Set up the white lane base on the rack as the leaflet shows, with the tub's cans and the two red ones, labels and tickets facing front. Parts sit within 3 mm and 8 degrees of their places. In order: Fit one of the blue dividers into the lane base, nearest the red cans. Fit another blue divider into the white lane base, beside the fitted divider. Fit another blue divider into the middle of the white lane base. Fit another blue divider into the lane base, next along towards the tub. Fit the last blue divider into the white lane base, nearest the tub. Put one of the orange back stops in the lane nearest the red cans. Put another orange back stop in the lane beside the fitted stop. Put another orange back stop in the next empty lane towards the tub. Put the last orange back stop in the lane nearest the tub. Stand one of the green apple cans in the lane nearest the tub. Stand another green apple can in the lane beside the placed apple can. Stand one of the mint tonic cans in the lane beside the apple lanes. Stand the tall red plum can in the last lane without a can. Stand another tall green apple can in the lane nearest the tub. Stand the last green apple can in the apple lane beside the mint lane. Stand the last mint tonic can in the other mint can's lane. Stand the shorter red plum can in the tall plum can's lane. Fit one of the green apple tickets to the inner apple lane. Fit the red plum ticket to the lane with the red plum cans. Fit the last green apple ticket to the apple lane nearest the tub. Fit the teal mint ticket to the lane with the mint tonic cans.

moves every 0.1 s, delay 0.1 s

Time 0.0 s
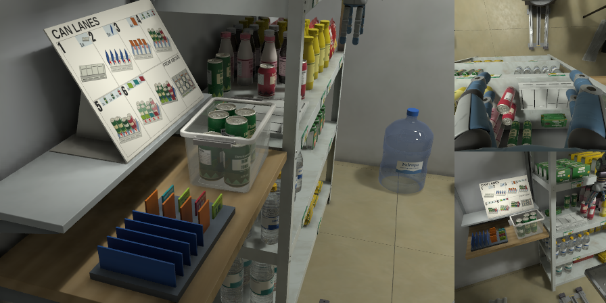C526 R596581623500600501466501406126t518426647i518574647m482574647r482426647e660465579

hold
R506500498t500504500i500496500m500496500r500504500
R516500494t500507500i500493500m500493500r500507500
R530499490t500510500i500490500m500490500r500510500
R541499486t500510500i500490500m500490500r500510500
R546499485t500509500i500489500m500489500r500511500
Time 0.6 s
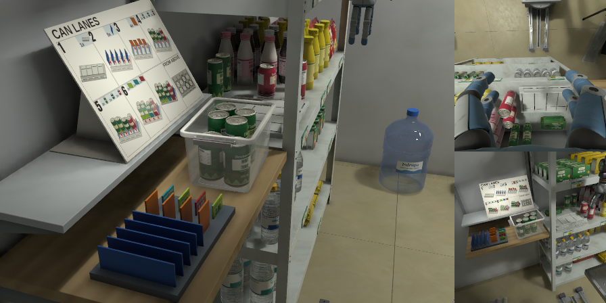C526 R604581621500600501466501406114t518435647i518565647m482565647r482435647e664463577

R547500485t500507500i500489500m500489500r500511500
R540500487t500505500i500489500m500489500r500511500
R530500489t500505500i500489500m500489500r500511500
R517500494t500506500i500489500m500489500r500511500
R508500497t500507500i500489500m500489500r500511500
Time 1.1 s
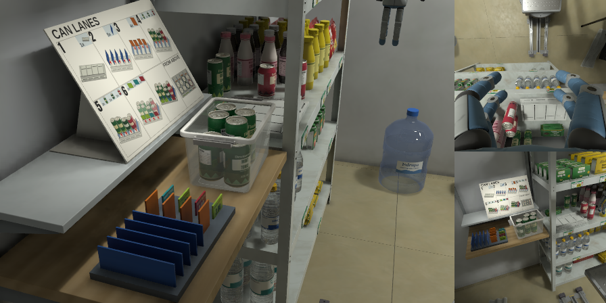C526 R624581614499600501466500406085t518446647i518547647m482547647r482453647e680458568

Rt500508500i500489500m500489500r500511500
Rt500509500i500489500m500489500r500511500
Rt500509500i500488500m500488500r500512500
Rt500509500i500488500m500488500r500512500
Rt500509500i500488500m500488500r500512500
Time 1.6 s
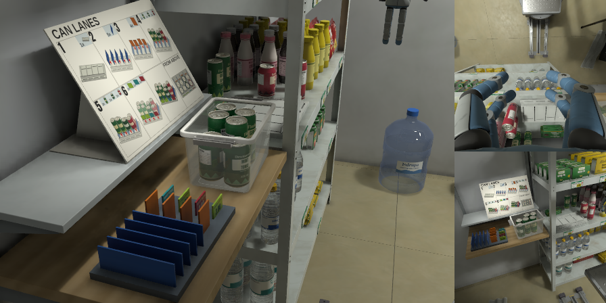C526 R624581613500600501466501406059t518458647i518533647m482533647r482467647e680458568

R498503501t500510500i500488500m500488500r500512500
R498508501t500510500i500488500m500488500r500512500e496507501
R497513501t500511500i500494500m500494500r500506500e496512499
R498518501t500511499i500494499m500494499r500506499e496518497
R499521500t500512499e495520498
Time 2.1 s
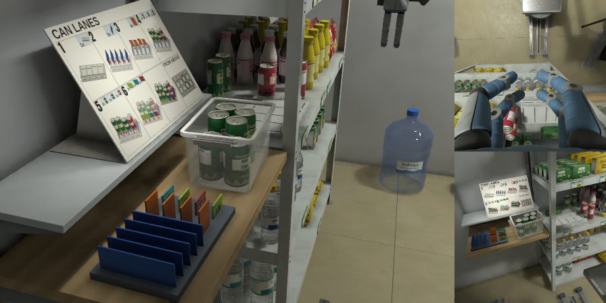C526 R623586614500600501466501406026t518475647i518518647m482518647r482482647e678462568

R499526500t500502499i500496499m500496499r500504499e493521499
R500528500t500506498i500488496m500488496r500512496e492521500
R500526501t500501500i500499500m500499500r500501500e494521500
R500525500t500503501i500502501m500502501r500498501e495521499
R500521500t500502501e497521497
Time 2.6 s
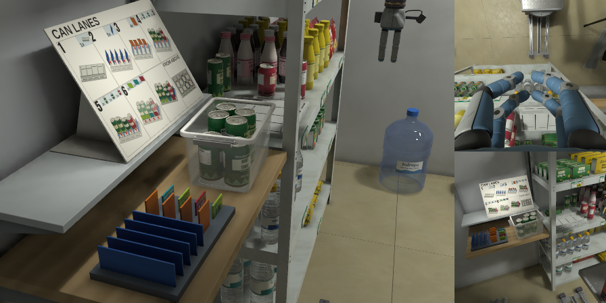C526 R623599614500600501466501406013t518482646i518512646m482512646r482488646e675472568

R501521500t500502499i500497499m500497499r500503499e497521497
R501522500t500510496i500485493m500485493r500515493e497521497
R501522499t500501500i500501500m500501500r500499500e497521497
R500523500e497521498
R501521500e497521497
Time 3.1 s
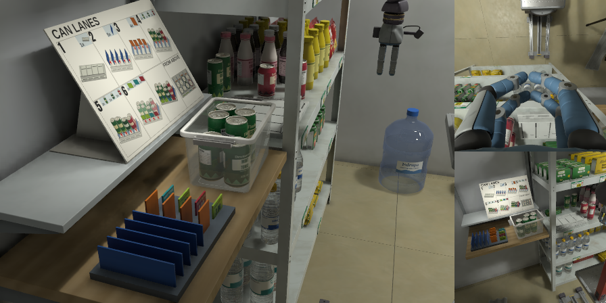C526 R623610614500600501466501406008t518487645i518510645m482511645r482489645e673483567

R500521500e498521497
R500521499e498521497
R500522500e498522497
R501523500e498522498
R501522500e499522497
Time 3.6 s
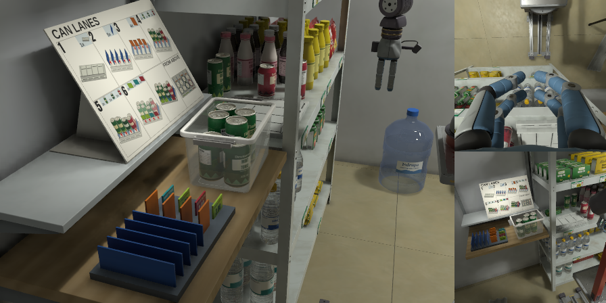C526 R623621614500600501466501406013t518485646i518514646m482514646r482486646e672494565

R501523500e498522498
R501522500e499522497
R501522500e499522497
R501522499e499522497
R501522500e499522498
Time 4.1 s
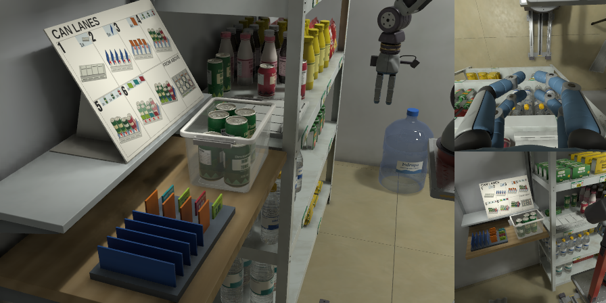C526 R624632614500600501466501406013t518485646i518514646m482514646r482486646e671505564

R501522500e499522498
R501520500e500522497
R500516499e503522494
R500511499e503516495
R500506500e501508498
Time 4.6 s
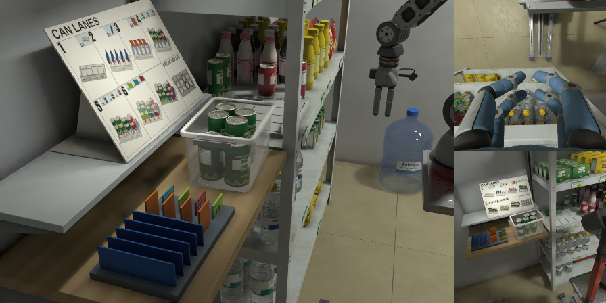C526 R624641613500600501466501406013t518485646i518514646m482514646r482486646e672516562

hold
R500501500
hold
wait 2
B501500503
B503500510
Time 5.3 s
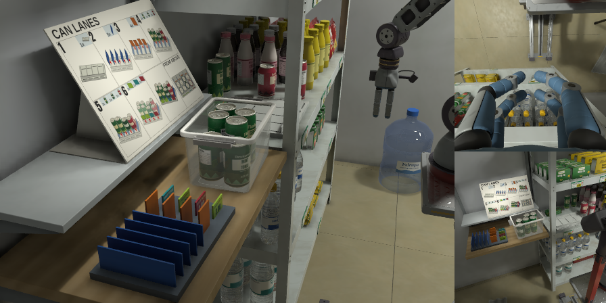C526 R624642613500600501466501406013t518485646i518514646m482514646r482486646e671516562

B506500520
B509500530
B512500540
B514499549
B517498557
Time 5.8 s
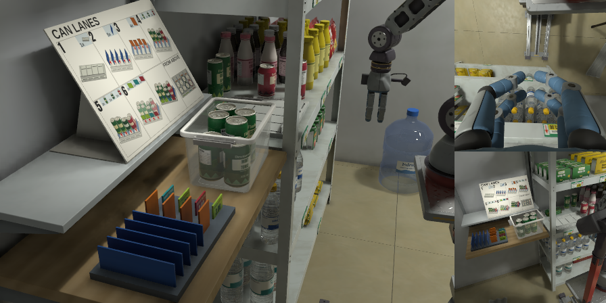C526 R614642603500600501475501403013t518485646i518514646m482514646r482486646e667516557

B519498565
B522497571
B524495577
B525494581
R500500500 B526492585
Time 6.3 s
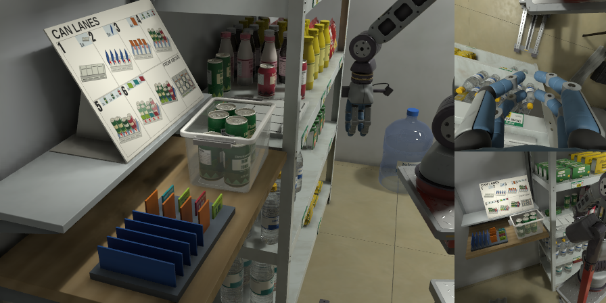C526 R590642571500600501502501400013t518485646i518514646m482514646r482486646e652516540

B526490587
B527488588
B526487589
B524485587
B522484585
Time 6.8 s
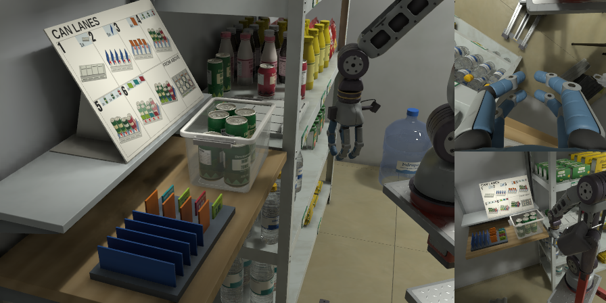C526 R575642536500600501529501404013t518485646i518514646m482514646r482486646e644516525

B520484581
B518484576
B516485570
B513486564
B510487557
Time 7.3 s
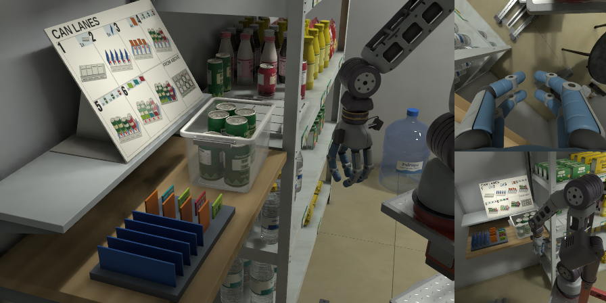C526 R571642501499600501555501417013t518485646i518514646m482514646r482486646e641516508

B508489548
B507491539
B505493529
B503495519
B501497509
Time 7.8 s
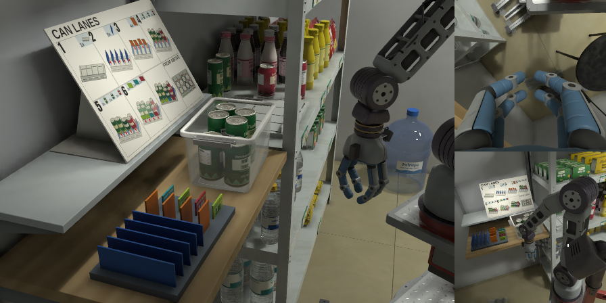C526 R574642486499600500566501424013t518485646i518514646m482514646r482486646e642516503

hold
hold
hold
hold
R488492496499503500500
R475484491498507501500
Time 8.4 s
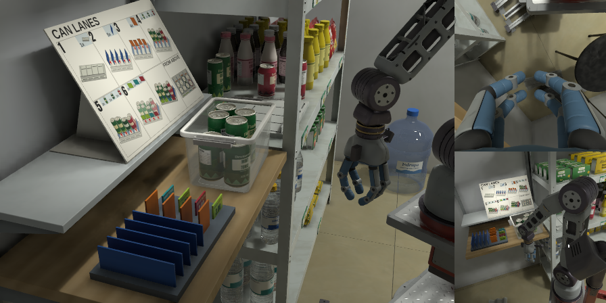C526 R574642486499600500566501425013t518485646i518514646m482514646r482486646e642516503

R462475486497511501500
R454470483497513502500
R449467481496514502500
R448466481496515502500
R448466482495515502500
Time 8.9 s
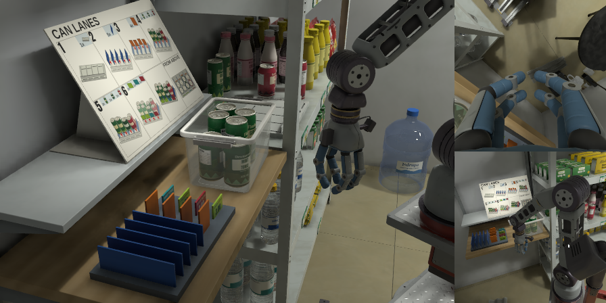C526 R553628478496600495549498413013t518485646i518514646m482514646r482486646e632516500

R448466481495515502500
R448466481495514502500
R448466481496514502500
R448466482495515503500
R448466482495515503500
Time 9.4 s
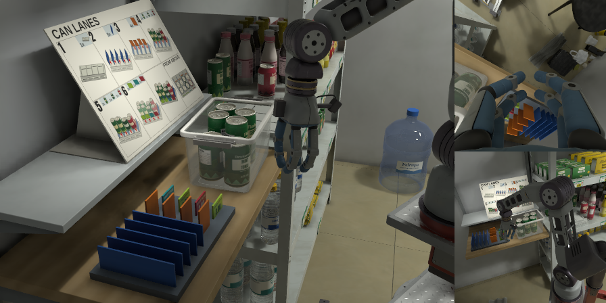C526 R526610469491599489525492404013t518485646i518514646m482514646r482486646e617519496

R448466482495515503500
R448466481495514502500
R448466481495514502500
R448466481495515503500
R448466481495515503500
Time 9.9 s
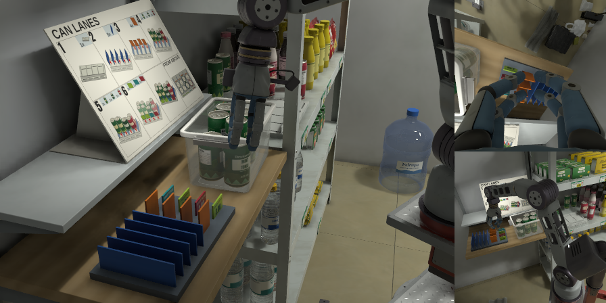C526 R500593460484597484500484401013t518485646i518514646m482514646r482486646e599525492

R449466481494515503500
R449467482494515504500
R452468483494514504500
R460475486495512504500
R471482489497509503500
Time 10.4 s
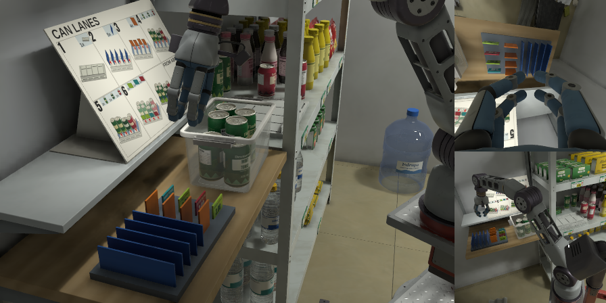C526 R475576451475595480477474406013t518485646i518514646m482514646r482486646e578537486

R485490494498505502500
R494497497
R499499501
hold
hold
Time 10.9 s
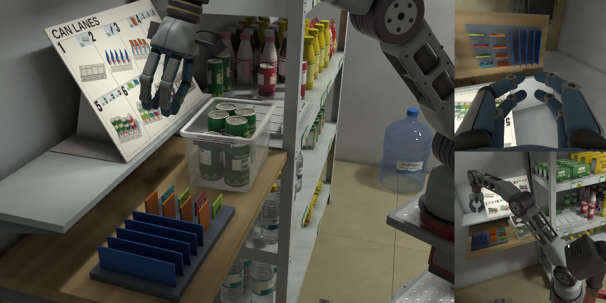C526 R469572449471594480471472408013t518485646i518514646m482514646r482486646e574540485

hold
hold
R500503499
R499507499e500507499
R499513499e500513499
R499519500e500518499
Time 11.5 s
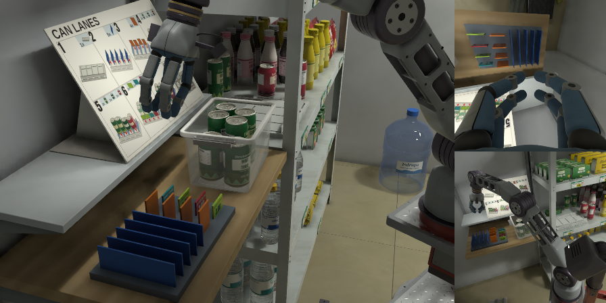C526 R469574449471594480472471409013t518485646i518514646m482514646r482486646e574541485

R501523500e502517500
R500528500e503518500
R500526500e502519500
R500523501e501520500
R501521501e501521500
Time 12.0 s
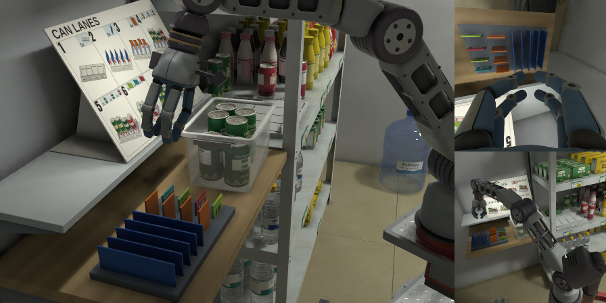C526 R469587449471594480472471409013t518485646i518514646m482514646r482486646e575552484

R500523500e501522500
R500522500e500522500
R500523500e500521500
R501521500e501521500
R501521500e500522500
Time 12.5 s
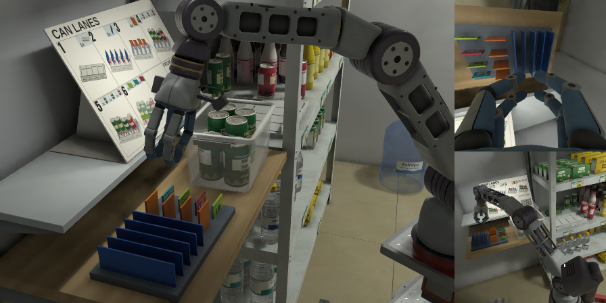C526 R469598449471594480472471408013t518485646i518514646m482514646r482486646e575560484

R500521500e500523500
R500521500e499523500
R500522500e500523500
R501522500e500523501
R500522501e500524501
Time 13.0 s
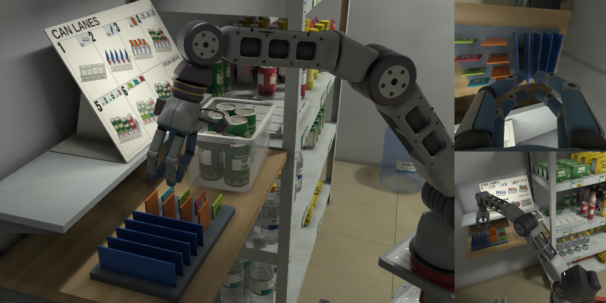C526 R469610449471594480472471408013t518485646i518514646m482514646r482486646e575574485

R500520501e499525501
R500522500e499525501
R500522500e499526500
R500522500e498526500
R500520500e498527500
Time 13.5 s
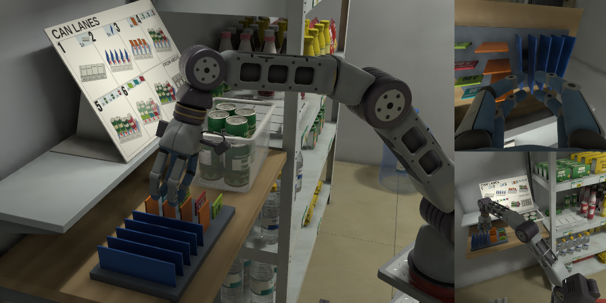C526 R469619450471594480472472408013t518485646i518514646m482514646r482486646e575584485

R500517499e497529500
R500513500e496526500
R499507500e497516500
hold
hold
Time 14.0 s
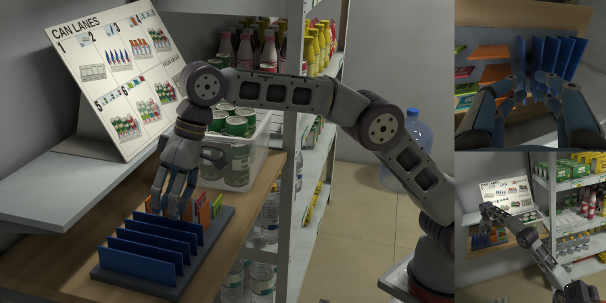C526 R469626449471594480471471409013t518485646i518514646m482514646r482486646e573596485

hold
hold
B501499500
B505492500
B509483500
B512479499
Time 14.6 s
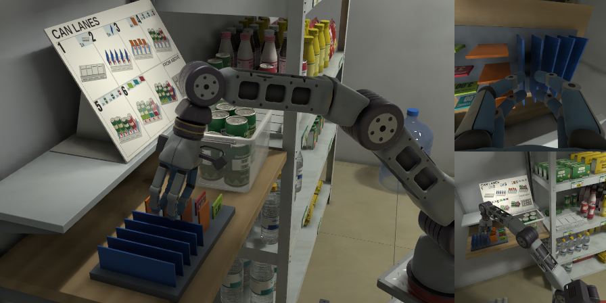C526 R468625450471594480472471408013t518485646i518514646m482514646r482486646e573596485

B508486499
hold
hold
hold
hold
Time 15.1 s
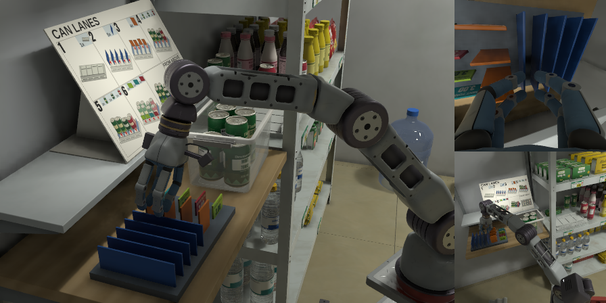C526 R461626452471594480471471409013t518485646i518514646m482514646r482486646e566596488

hold
R501505502500500501500
R501511503
R501515504501501502500
R499516503
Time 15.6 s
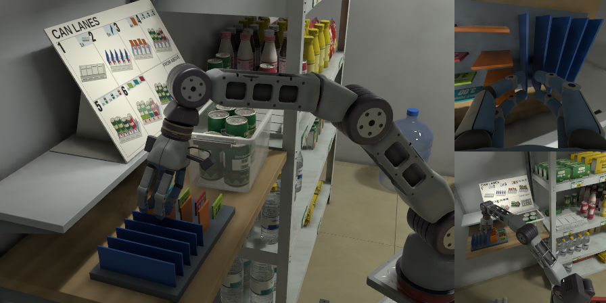C526 R462628453470593480472471409013t518485646i518514646m482514646r482486646e568594488

R498514502500500501500
R496516501
R498510501
hold
hold
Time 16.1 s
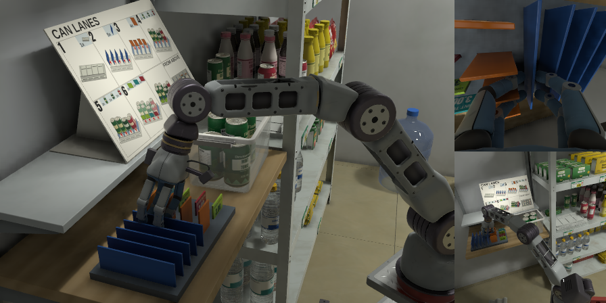C526 R461635454469593480472471409013t518485646i518514646m482514646r482486646e570593489

Rt500501500i500499500m500499500r500501500
Rt500504500i500496500m500496500r500504500
hold
Rt500504500i500496500m500496500r500504500
Rt500504500i500496500m500496500r500504500
Ri500496500m500496500r500504500
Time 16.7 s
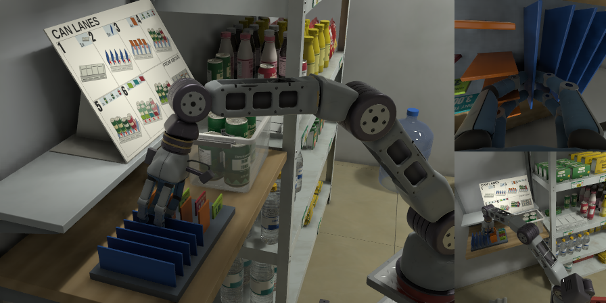C526 R461635454469593480472471409004t518490646i518510646m482510646r482490646e570593489

Rt500504500i500496500m500496500r500504500
Rt500502499i500496498m500496498r500504498
Rt500508496i500487494m500487494r500513494
Rt500514492i500478488m500478488r500521488
Rt500516492i500477487m500477487r500523487
R500495499
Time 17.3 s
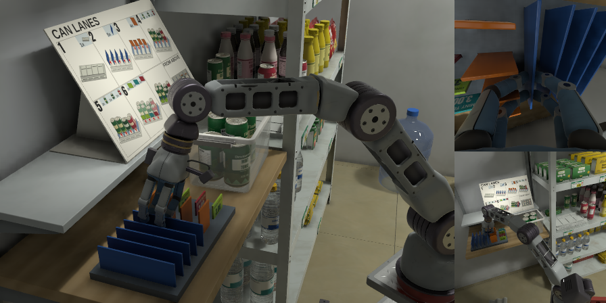C526 R461635454469593480472471408000t518492646i518508646m482508646r482492646e570593489

R500489499t500514493
R500486500
R500487500
R500492500
Ri500479489m500480489
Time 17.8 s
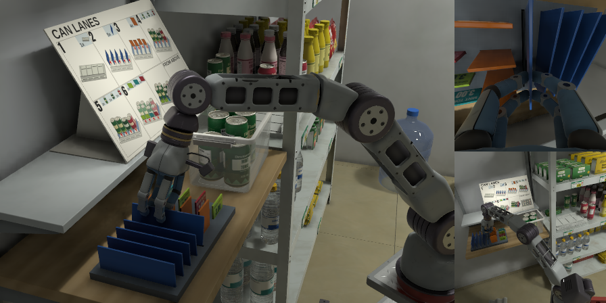C526 R461629454469593480472471408000t518492646i518507645m482507645r482492645e569594489

hold
hold
R507488499
R516475498
R531463495501501499500
R542462495502501498500
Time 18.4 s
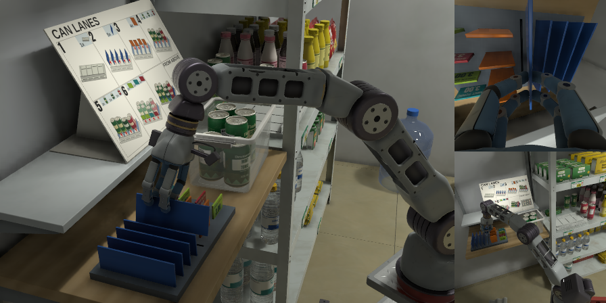C526 R465623453469593480472471409000t518492646i518507645m482507645r482492645e571592489

R552464501504499498500
R555472511505498497500
R556482522506497496500
R555491529507496496500
R554497535508496496500
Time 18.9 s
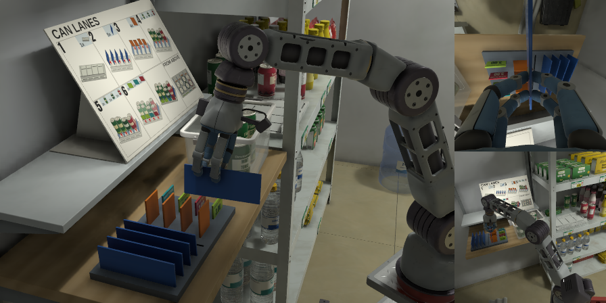C526 R494609460474596488473481406000t518492646i518507645m482507645r482492645e596577494

R553500538508496495500
R551502541508496495500
R548503543508496496500
R546503544508497496500
R544504547508497496500
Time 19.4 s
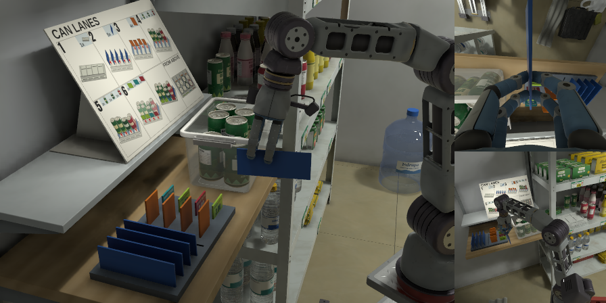C526 R520610480481598499479495402000t518492646i518507645m482507645r482492645e621571502

R541505549508497496500
R539505552508497497500
R536505553508498497500
R535505554508498497500
R533506555508498497500
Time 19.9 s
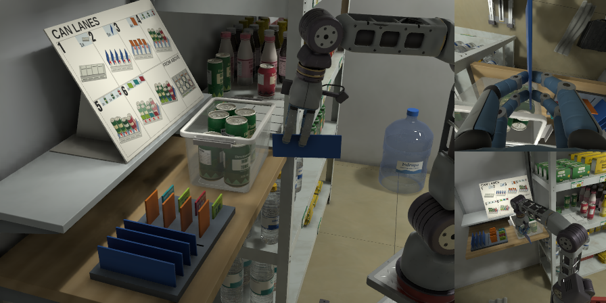C526 R540613506486598511484509402000t518492646i518507645m482507645r482492645e641570506

R532506556509499497500
R530506557509499497500
R528506558509499497500
R527505559509499498500t500515492i500480489m500480490
R525506559509499498500
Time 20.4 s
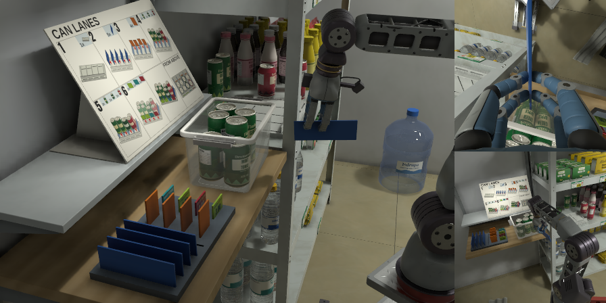C526 R554616532489597523487521403000t518492646i518507645m482507645r482492645e652571503

R523506561509499498500
R520506562510499498500
R516506563510498499500
R511506564510498499500
R505506565509499499500
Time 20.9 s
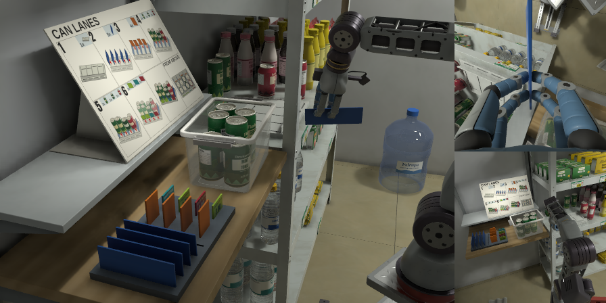C526 R566620565491592538490537408000t518493645i518507645m482507645r482492645e653572495

R499506566509499500500
R494506566509498500500
R490506566509498500500
R485506565508499500500
R482506565508499501500
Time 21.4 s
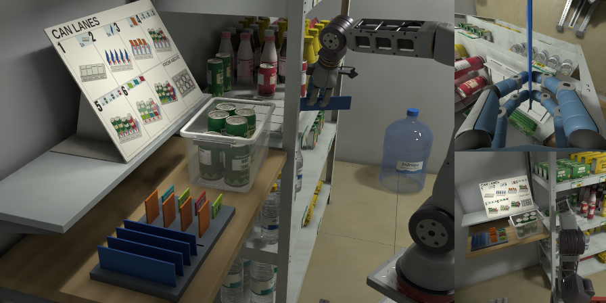C526 R564623597491587549493549413000t518493645i518507645m482507645r482492646e638570502

R479506564507499500500
R476505563507499500500
R472505561506499500500
R469504560505500500500
R466504559
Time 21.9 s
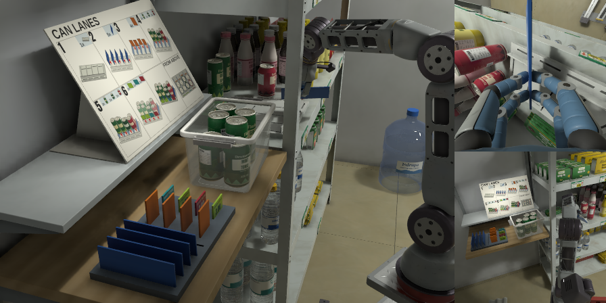C526 R554625625490582556495556417000t518493645i518507645m482507645r482492646e624571517

R464503558500502501500
R463503556496503503500
R464504553491505505500
R471505541482508510500
R482505526476511514500
